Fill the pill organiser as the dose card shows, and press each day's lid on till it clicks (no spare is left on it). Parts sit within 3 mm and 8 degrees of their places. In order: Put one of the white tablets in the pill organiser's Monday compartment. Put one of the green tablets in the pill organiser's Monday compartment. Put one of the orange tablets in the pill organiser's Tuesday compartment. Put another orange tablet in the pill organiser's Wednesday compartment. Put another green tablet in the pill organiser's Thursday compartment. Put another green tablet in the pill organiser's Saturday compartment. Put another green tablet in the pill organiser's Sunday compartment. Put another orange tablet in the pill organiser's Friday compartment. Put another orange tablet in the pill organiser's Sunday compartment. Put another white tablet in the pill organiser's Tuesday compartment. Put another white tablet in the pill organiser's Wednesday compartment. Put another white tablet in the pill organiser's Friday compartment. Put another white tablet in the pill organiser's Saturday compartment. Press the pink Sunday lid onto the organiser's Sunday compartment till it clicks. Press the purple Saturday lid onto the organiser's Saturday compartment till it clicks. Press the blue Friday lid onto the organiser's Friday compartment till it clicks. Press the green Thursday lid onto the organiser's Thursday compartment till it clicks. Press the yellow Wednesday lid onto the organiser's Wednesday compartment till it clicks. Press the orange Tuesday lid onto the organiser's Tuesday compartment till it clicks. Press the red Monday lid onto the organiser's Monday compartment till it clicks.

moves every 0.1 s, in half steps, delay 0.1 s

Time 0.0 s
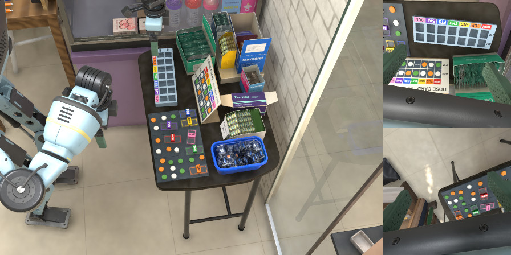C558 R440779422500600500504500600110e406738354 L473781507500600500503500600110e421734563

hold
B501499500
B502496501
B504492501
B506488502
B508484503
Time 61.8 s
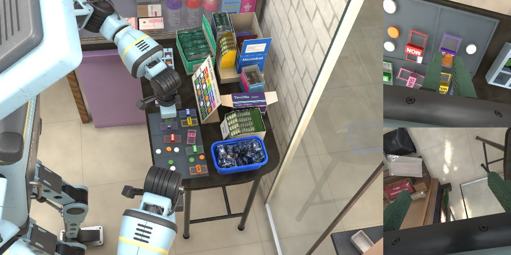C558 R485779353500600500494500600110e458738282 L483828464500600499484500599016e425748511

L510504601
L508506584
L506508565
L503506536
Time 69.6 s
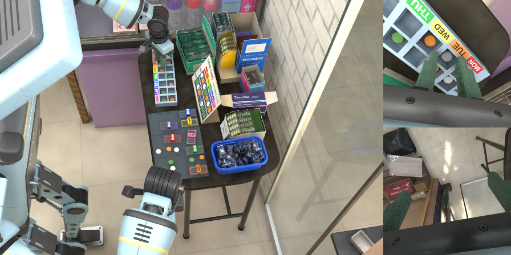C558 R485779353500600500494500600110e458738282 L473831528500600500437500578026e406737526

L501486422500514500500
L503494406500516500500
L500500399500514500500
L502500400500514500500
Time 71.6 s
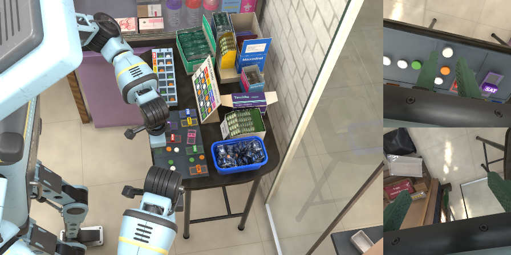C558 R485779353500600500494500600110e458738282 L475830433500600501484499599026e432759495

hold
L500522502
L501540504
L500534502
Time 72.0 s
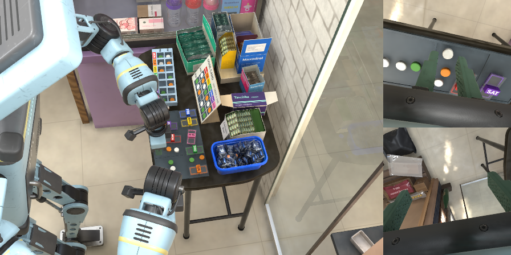C558 R485779353500600500494500600110e458738282 L475835433500600500484500599026e431761494

L500516500
L500506500
hold
hold
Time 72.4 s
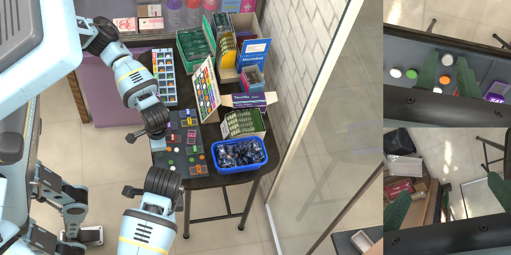C558 R485779353500600500494500600110e458738282 L475837433500600500484500599026e431762493

L500500500500502500487
hold
hold
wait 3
L500480502
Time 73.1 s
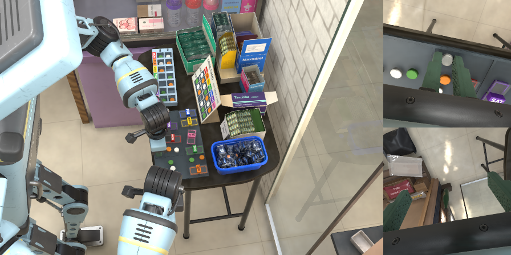C558 R485779353500600500494500600110e458738282 L475837433500600500485500599016e431762493

L500460508
L505456538
L506466569
L508482593e475460560
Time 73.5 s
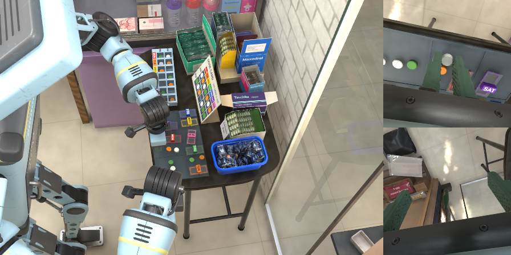C558 R485779353500600500494500600110e458738282 L475829439500600500485500599016e429757501

L508494603e471460559
L509500607e466464553
L507502605e466466547
L509500605
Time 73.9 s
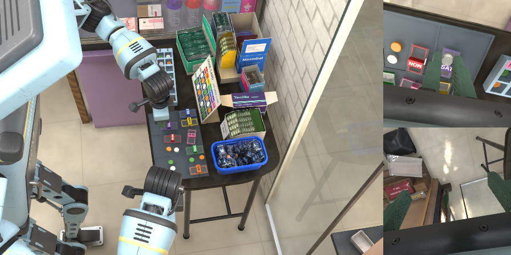C558 R485779353500600500494500600110e458738282 L477828462500600500484500599016e422748513

L509500605
L509500607
L509500607
L509500607
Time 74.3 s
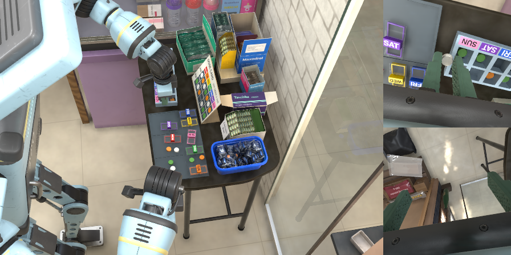C558 R485779353500600500494500600110e458738282 L479828485500600500484500599016e416742520

L509500605
L507502605
L508504603
L507506586
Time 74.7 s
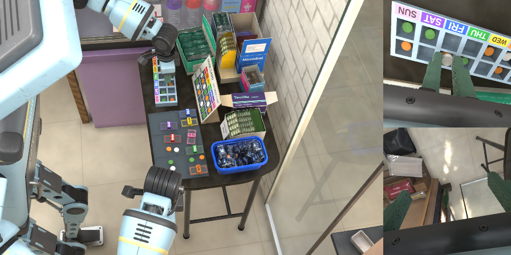C558 R485779353500600500494500600110e458738282 L481828509500600500484500599016e413739523

L506508565
L503504536500500500500e506496499
Le506494501
L500500500
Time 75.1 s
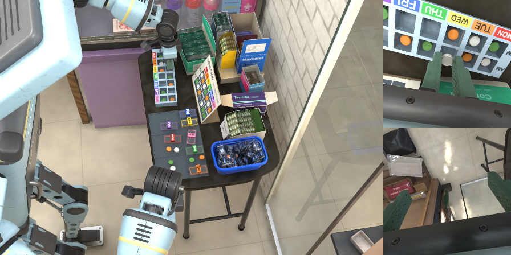C558 R485779353500600500494500600110e458738282 L482829521500600500484500599016e414738523

hold
hold
hold
L500514500
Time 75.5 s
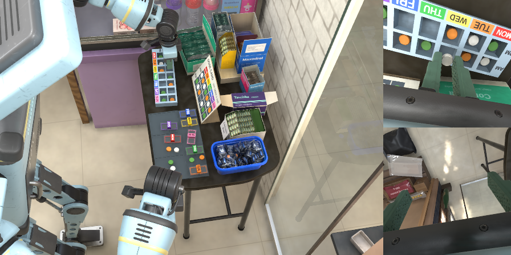C558 R485779353500600500494500600110e458738282 L482829521500600500484500599016e414738523

L500526500
L500522498
L500510500500500500510
hold
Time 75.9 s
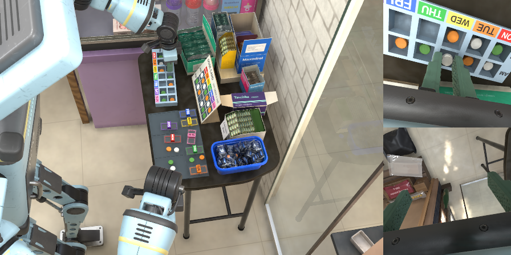C558 R485779353500600500494500600110e458738282 L482833521500600500484500599016e415740521

hold
hold
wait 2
L501482496500500500496
L501466486
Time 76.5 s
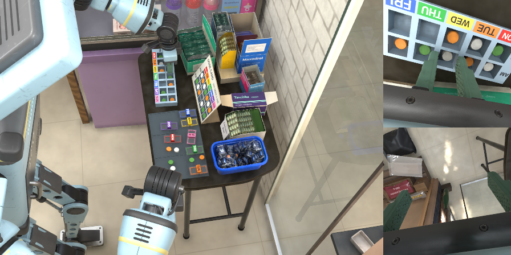C558 R485779353500600500494500600110e458738282 L482832520500600500484500599024e414740522

L505470454
L507484421
L509494403
L510498402
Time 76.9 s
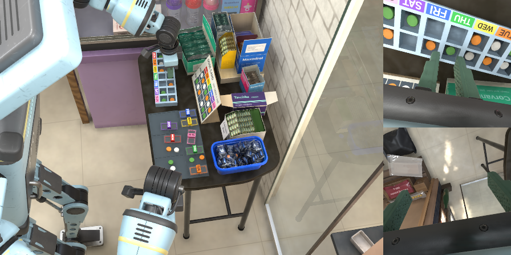C558 R485779353500600500494500600110e458738282 L483828505500600500484500599022e415740521

L510500400
L510500400e531518475
L510500400e534518471
L510500400e535524467
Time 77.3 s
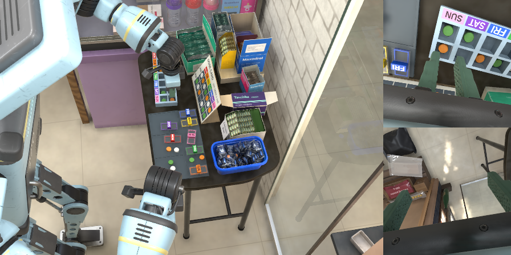C558 R485779353500600500494500600110e458738282 L486827483500600500484500599022e422744516

L508502399e534528461
L509500397e537528458
L511498398e539526452
L508502399e538526448
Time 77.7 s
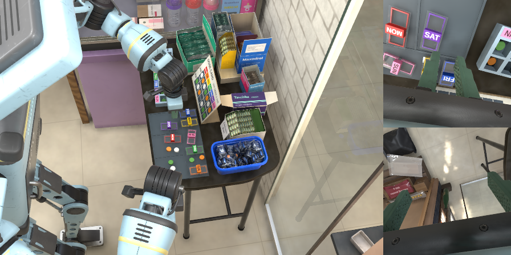C558 R485779353500600500494500600110e458738282 L488828460500600500484500599022e430750506

L510502400e539524442
L509510403e536526439
L509512416e530524444
L507512438e521516456
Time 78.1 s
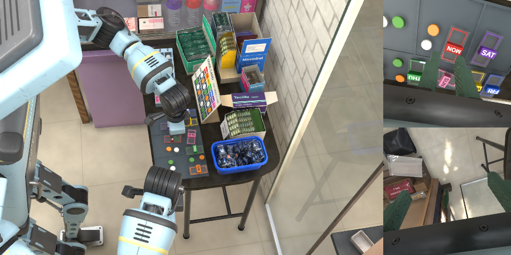C558 R485779353500600500494500600110e458738282 L490829440500600500484500599022e438756493

L502508466
hold
hold
hold
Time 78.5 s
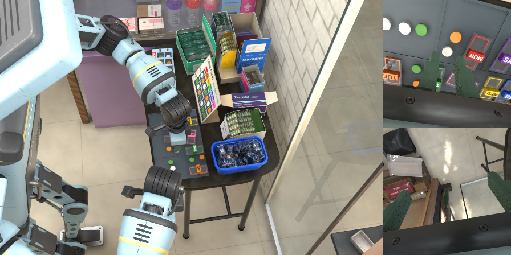C558 R485779353500600500494500600110e458738282 L490830435500600500484500599022e439757490

L500522500500498500500
L500540500
L498534500
L500516500
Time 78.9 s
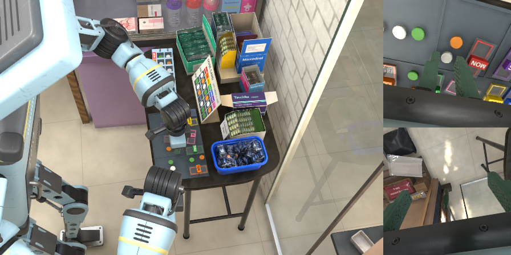C558 R485779353500600500494500600110e458738282 L490836435500600500484500599022e438759488

hold
L500502500
L500500500500500500491
hold
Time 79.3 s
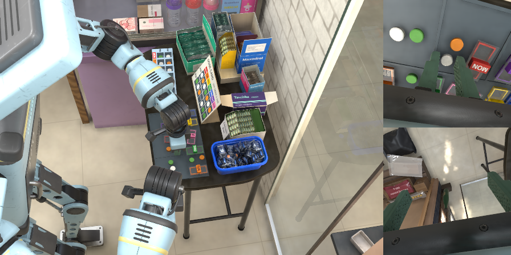C558 R485779353500600500494500600110e458738282 L490837435500600500484500599022e438759488

L500500500
hold
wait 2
L500482500
L499464506
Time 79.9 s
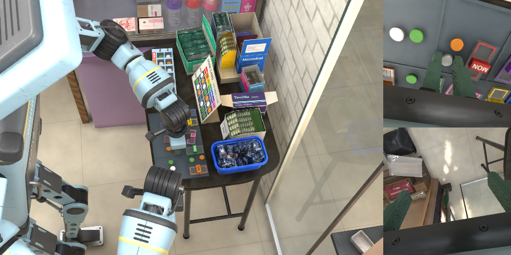C558 R485779353500600500494500600110e458738282 L490835435500600500484500599016e438759488

L494456532
L487462561
L484478583
L481494592e463472565
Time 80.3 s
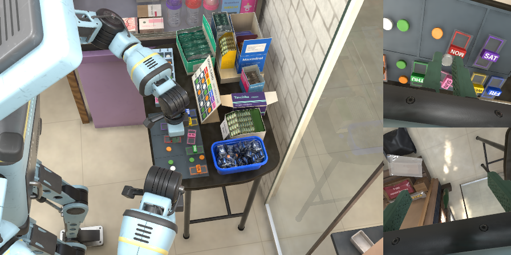C558 R485779353500600500494500600110e458738282 L488828447500600500484500599016e434754499

L480502596e460470560
L480502596e457472555
L480500596
L480502596
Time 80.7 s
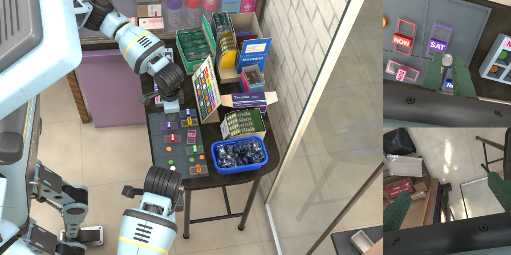C558 R485779353500600500494500600110e458738282 L483828468500600500484500599016e424748512

L482498597
L480500598
L480502596
L481504592
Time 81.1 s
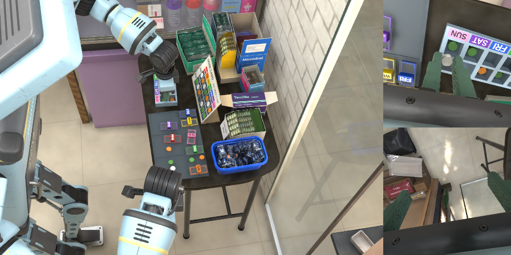C558 R485779353500600500494500600110e458738282 L479828490500600500484500599016e415742520

L483508578
L487508561
L494506532
hold
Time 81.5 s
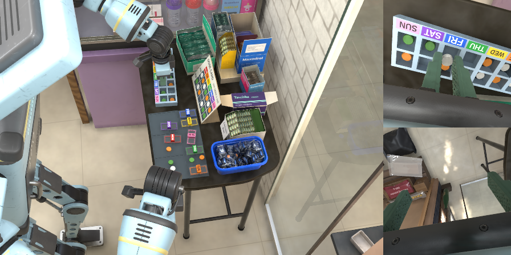C558 R485779353500600500494500600110e458738282 L476829503500600500484500599016e411739523

L500500500
hold
hold
L500512498
L499524498
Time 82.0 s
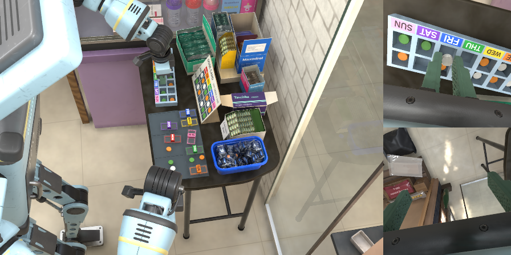C558 R485779353500600500494500600110e458738282 L476830503500600500483500599016e411739523

L498520500
L500510500500500500510
Le504496501
hold
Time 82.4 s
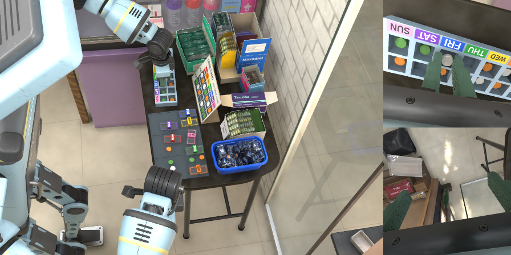C558 R485779353500600500494500600110e458738282 L476833503500600500484500599023e411741522

hold
hold
hold
L499482496
L502466482500498500500
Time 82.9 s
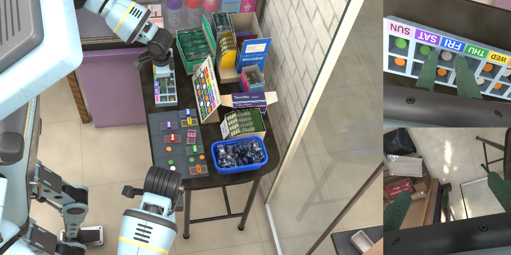C558 R485779353500600500494500600110e458738282 L476833503500600500484500599026e412740523

L509470449500488500500
L511486414500476500500
L515496397500470500500
L516500393500470500500
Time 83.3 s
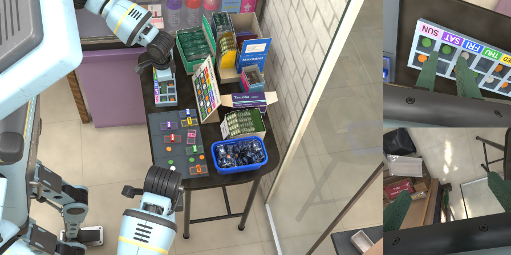C558 R485779353500600500494500600110e458738282 L477828492500600500474500597026e414741521

L515500390500470500500e541534459
L514500394500470500500e542532455
L514500394500470500500
L514502392500470500500
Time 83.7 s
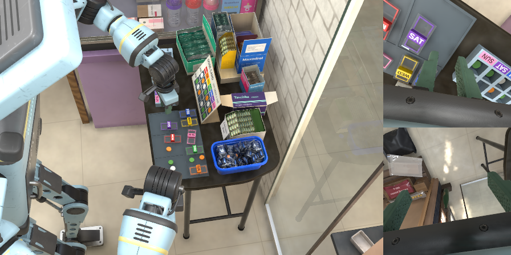C558 R485779353500600500494500600110e458738282 L481828465500600500450500587026e425751509

L514500392500470500500
L515500390500470500500
L514500392500470500500e541530428
L514500392498470500500e540526423
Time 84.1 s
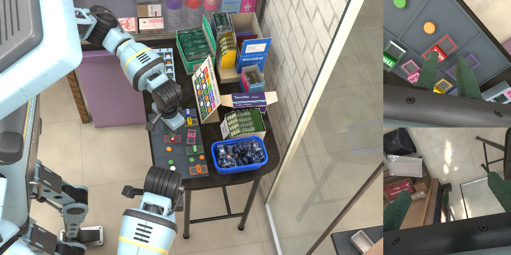C558 R485779353500600500494500600110e458738282 L484828441500600500432500573026e434759494

L514502392498470500500e535526418
L513506396500472500500e529524415
L511510412500472500500e522520421
L509512432500472500500e511514437
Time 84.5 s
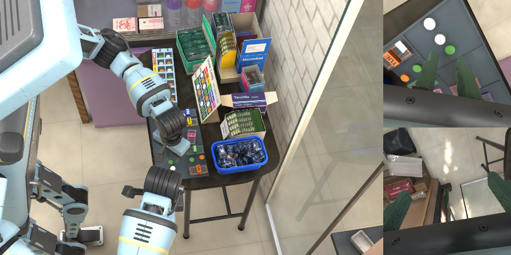C558 R485779353500600500494500600110e458738282 L487829417500600500417500556026e440764475

L505508464500482500500
hold
hold
hold
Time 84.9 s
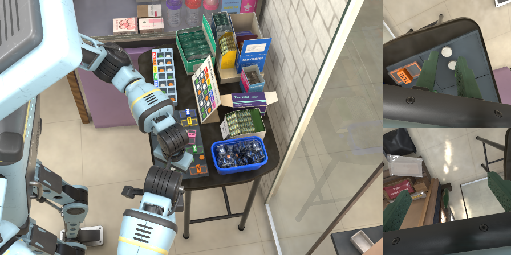C558 R485779353500600500494500600110e458738282 L488830411499600500411499546026e441765471

L500522500500502498500
L500540500500504498500
L500534498
L502518500
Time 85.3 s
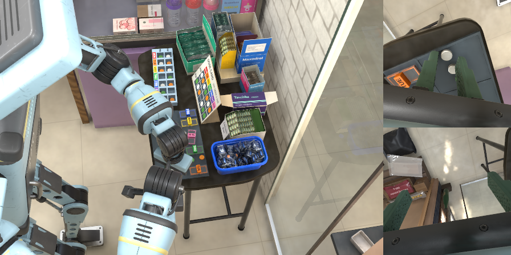C558 R485779353500600500494500600110e458738282 L488835411500600500412500548026e440766470

hold
L498502500
L498500500500500500488
L500500500
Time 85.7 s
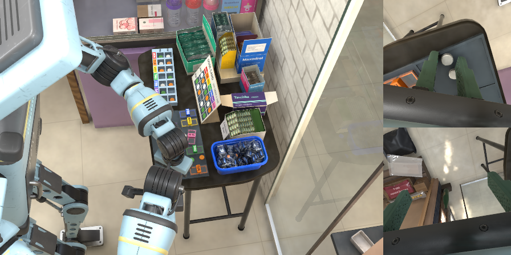C558 R485779353500600500494500600110e458738282 L488837411500600500412500548024e440767469

hold
hold
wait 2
L500480500
L499460506
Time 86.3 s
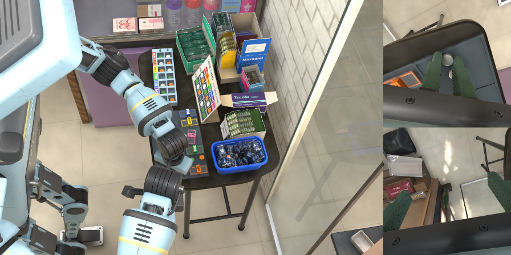C558 R485779353500600500494500600110e458738282 L488836411500600500412500548016e440767469

L500458535500506500500
L498466567500512502500
L496480590500514502500e485478579
L496494600500516500500e477476583
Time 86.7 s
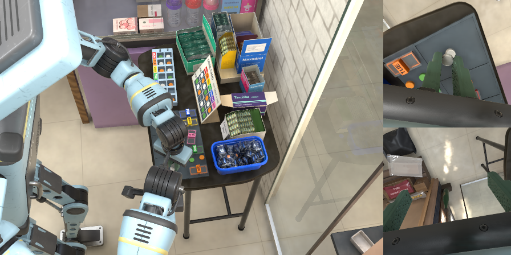C558 R485779353500600500494500600110e458738282 L488828418500600500415500552016e439764477

L495500604500516500500e471476577
L495500604500514500500e468474572
L495500602500514500500
L495502604500516500500
